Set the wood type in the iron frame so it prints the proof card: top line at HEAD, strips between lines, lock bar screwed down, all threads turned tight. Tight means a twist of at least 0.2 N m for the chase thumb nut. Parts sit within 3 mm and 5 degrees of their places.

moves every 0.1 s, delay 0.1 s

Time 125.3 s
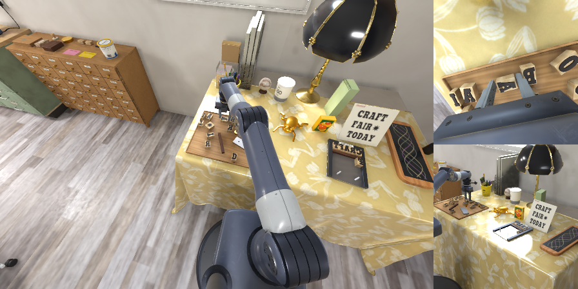C556 R510683420500600500597500476042e526601340

hold
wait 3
R501493499
R501485499
R503473498500499501500
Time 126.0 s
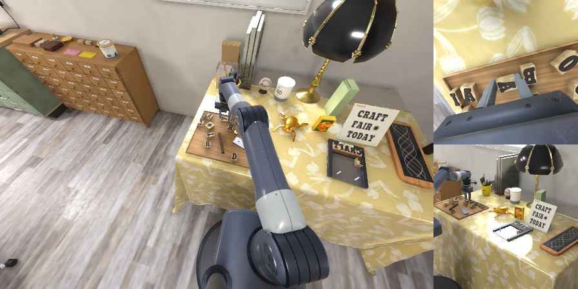C556 R510681420500600500597500476041e526599340

R507467496500498501500
R519474491500496500500
R531486485500492499500
R546494479500488500500
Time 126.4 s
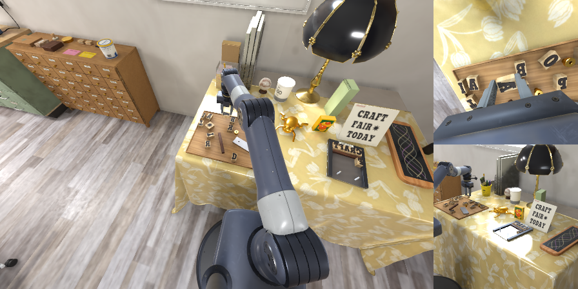C556 R516671418500600500598500481041e531585337

R555498475500486500500
R560499472500485500500
R562499471500484499500
R562499471500484499500
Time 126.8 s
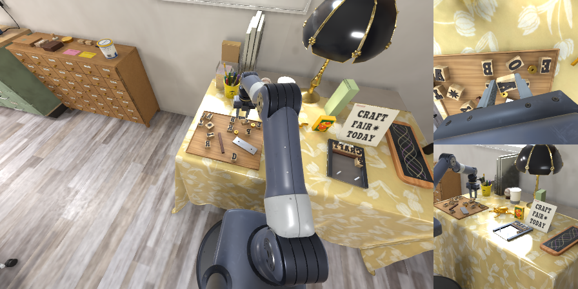C556 R536670408499600501600501500041e540573333

R560499472499484499500
R562499472499484499500
R562500471500484500500
R561499471500484500500
